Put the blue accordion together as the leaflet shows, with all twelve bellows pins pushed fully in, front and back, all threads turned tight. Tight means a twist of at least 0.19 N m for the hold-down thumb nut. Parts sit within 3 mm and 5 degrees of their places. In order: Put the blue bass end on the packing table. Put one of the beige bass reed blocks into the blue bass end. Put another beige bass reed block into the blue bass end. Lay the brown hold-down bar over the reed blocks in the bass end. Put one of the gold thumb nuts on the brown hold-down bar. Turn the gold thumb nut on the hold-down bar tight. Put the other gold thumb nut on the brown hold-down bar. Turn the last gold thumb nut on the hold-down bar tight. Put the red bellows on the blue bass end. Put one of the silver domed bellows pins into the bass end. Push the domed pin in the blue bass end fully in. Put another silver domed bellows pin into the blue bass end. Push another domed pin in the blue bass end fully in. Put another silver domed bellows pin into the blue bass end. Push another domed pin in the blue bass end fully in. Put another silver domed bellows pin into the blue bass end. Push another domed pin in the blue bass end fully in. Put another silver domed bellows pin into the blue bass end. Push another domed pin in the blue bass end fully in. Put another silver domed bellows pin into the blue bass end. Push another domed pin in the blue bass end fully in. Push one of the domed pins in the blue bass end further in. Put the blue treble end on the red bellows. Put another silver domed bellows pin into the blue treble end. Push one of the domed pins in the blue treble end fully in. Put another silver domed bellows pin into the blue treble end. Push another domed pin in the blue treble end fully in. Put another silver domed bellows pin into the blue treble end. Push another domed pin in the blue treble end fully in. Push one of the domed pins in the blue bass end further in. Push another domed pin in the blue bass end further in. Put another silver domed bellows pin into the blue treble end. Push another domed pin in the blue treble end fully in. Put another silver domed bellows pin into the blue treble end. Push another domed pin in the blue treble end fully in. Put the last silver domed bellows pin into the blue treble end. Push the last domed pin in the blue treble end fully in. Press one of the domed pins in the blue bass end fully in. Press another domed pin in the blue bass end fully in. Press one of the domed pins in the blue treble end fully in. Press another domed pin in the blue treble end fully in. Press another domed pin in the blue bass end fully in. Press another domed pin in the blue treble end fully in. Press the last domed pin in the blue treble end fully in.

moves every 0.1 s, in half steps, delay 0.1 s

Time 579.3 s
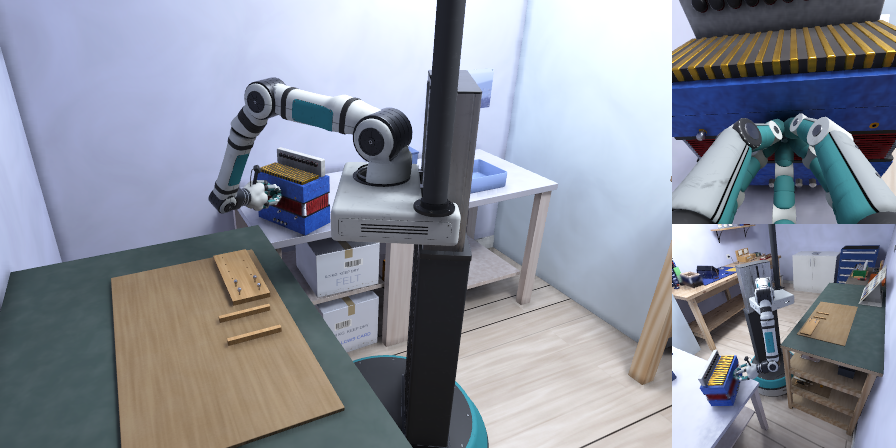C526 R441673674558524578528584453007t500490647i511496647m507510648r493510648l490497648e451572597

R501502498t500498499m501501499r499501499
Rt500494499i505498499m503504499r497504499l495498499
R501498498t500493499i506498499r497503499l494498499
Rt500495500i505498500m502502500r498502500l496498500
Rt500499500i502500500l498499500
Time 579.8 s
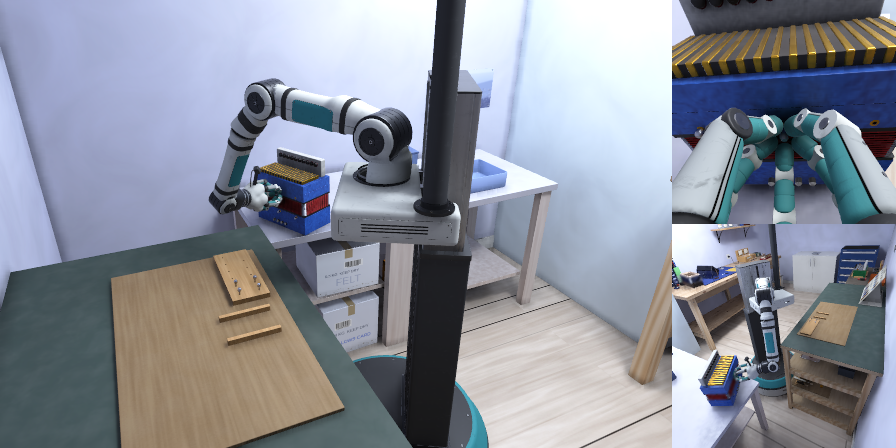C526 R441674674558524578528584453017t500483646i516495646m510514647r491513646l485495646e451572597

R500498500i500500501
hold
R500498497
R494498491
R490498483
R494498481
R500498483
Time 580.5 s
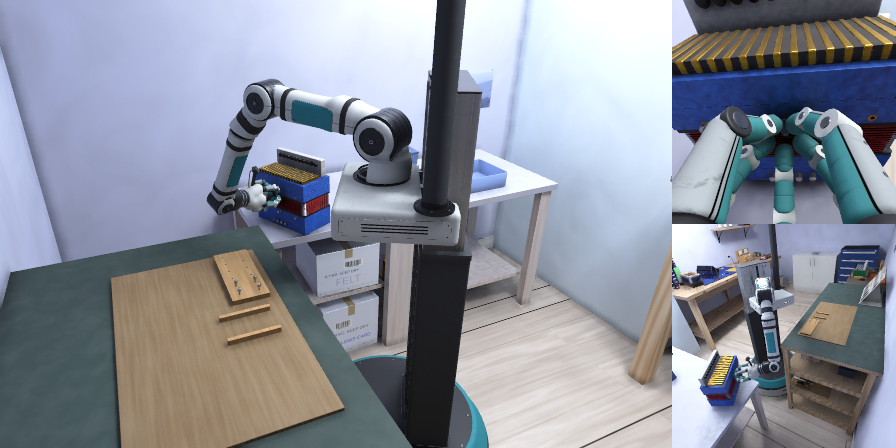C526 R439674672558524578528584453017t500483646i516495647m510514647r490513647l485495647e450572595

R509496484
R515496486
R518498496
R515500506
R510496510
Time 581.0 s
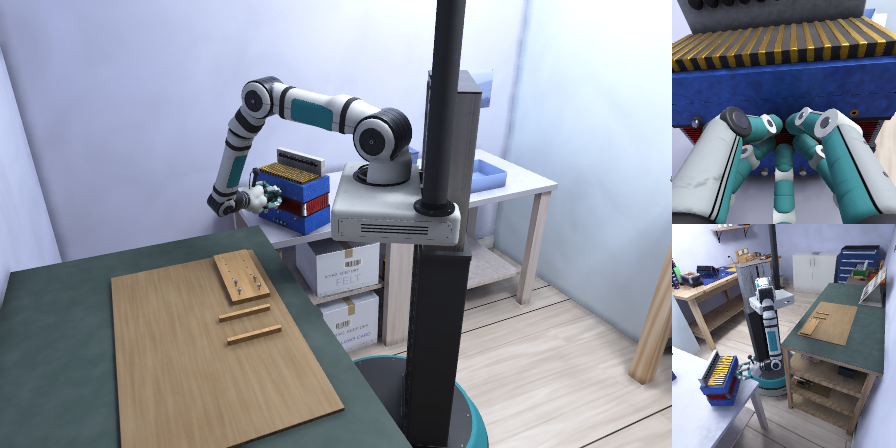C526 R442674669558524578528584453017t500483646i516495647m510514647r490513647l485495647e450570595

R506494509
R506494509
R509496509
hold
hold
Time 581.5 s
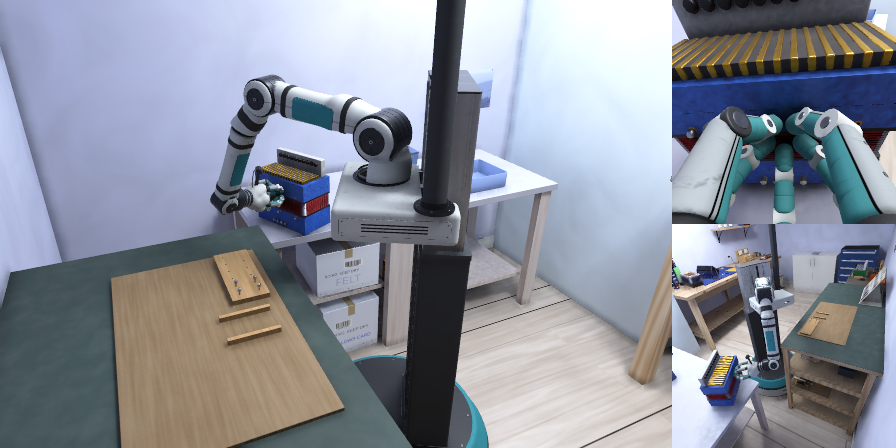C526 R443673672558524578528584453017t500483646i516495647m510514647r490513647l484495647e451569596

R504498501
Rl502501500
hold
hold
Rl503501499
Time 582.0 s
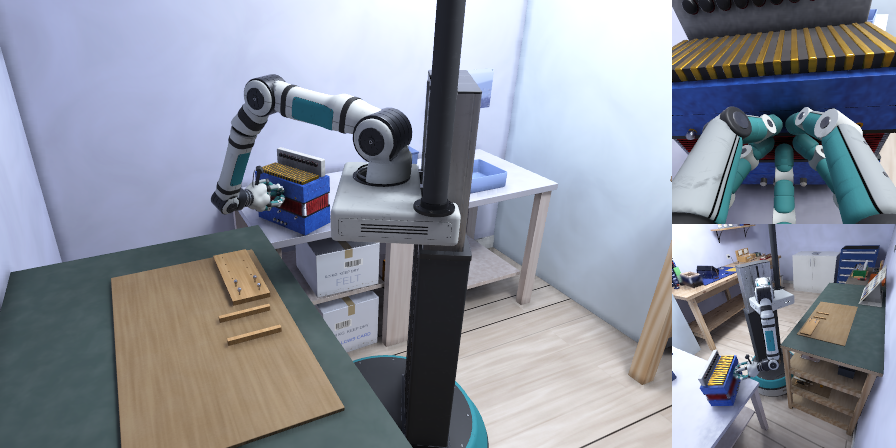C526 R444673672558524578528584453017t500483646i516495647m510514647r490513647l483495648e451569597

hold
R503498500l503501498
R495496489
R487490476
R475474455498500503500
R466454434495500507500l499500501
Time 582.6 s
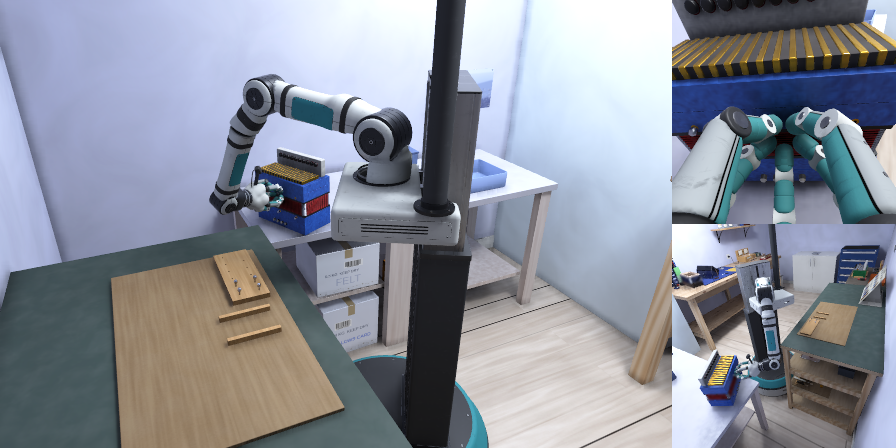C526 R442672669558524578528584453017t500483646i516495647m510514647r490513647l486495646e450568595

R469430409489498512500
R479412392486498517500
R492408379482498519500
R504414370481498521500
R516426364478500521500
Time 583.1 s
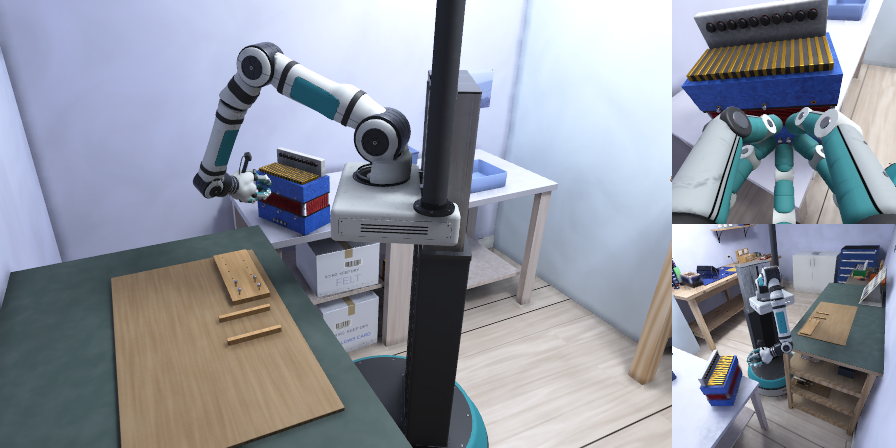C526 R435655645552539576519582445017t500484646i516495647m510514647r490513647l485495647e452543579

R525436361477500523500
R534448359475500521500
R539458356474500523500
R541472355472500522500
R544482355469500522500
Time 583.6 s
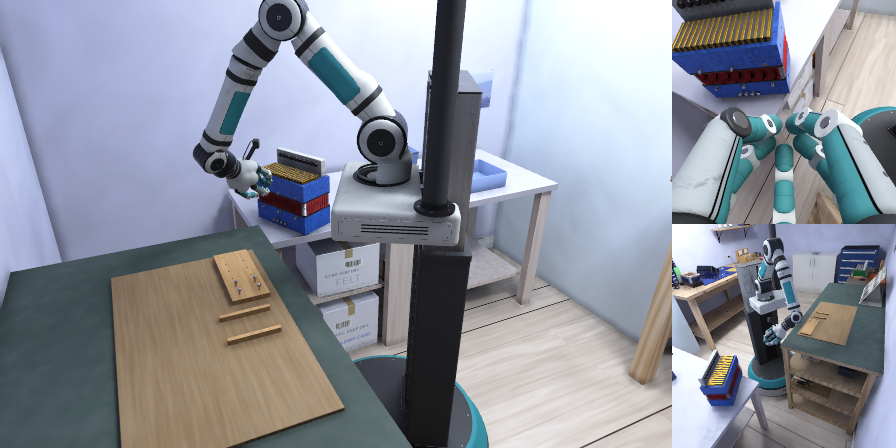C526 R441639603538566565503570428017t500484646i516495647m510514647r490513647l485495647e476511555

R544492355467500523500
R541498355467502523500
R534506355465502522500
R528510353465502522500
R519512352463502521500
